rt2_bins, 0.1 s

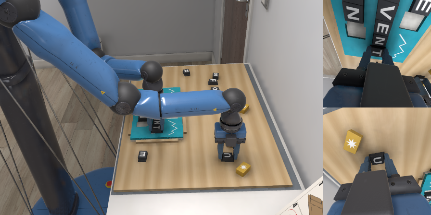R 617 -192 814, 0 0 -100, -100 7 0, 39. L 374 -49 830, 0 -10 -100, 100 -1 1, 33. Base. Camera 444 -947 1590, -4 80 -60, 100 1 -6

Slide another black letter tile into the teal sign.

0 128 128 128 128 128 128 185 128 126 126 131 127 127 192 128 128 128
